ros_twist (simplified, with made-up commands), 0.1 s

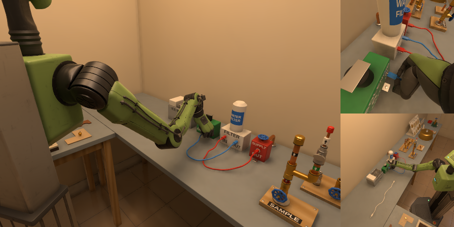R 580 -442 38, 46 9 -88, -50 -79 -35, 0, tips 17 35 106, 19 57 107, 7 43 72, -10 40 64. Base. Camera -377 -498 567, 89 24 -40, 26 -97 0

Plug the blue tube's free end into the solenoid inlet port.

twist: {linear: {x: 0.000, y: 0.000, z: 0.000}, angular: {x: 0.00, y: 0.00, z: 0.00}}
gripper: {position: 0.000}
thumb: {thumb_x: 0.000, thumb_y: 0.011, thumb_z: -0.010}
index: {index_x: 0.000, index_y: -0.010, index_z: -0.009}
middle: {middle_x: 0.000, middle_y: 0.000, middle_z: 0.000}
ring: {ring_x: 0.000, ring_y: 0.000, ring_z: -0.017}
cmd_vel: {linear: {x: 0.000, y: 0.000}, angular: {z: 0.00}}
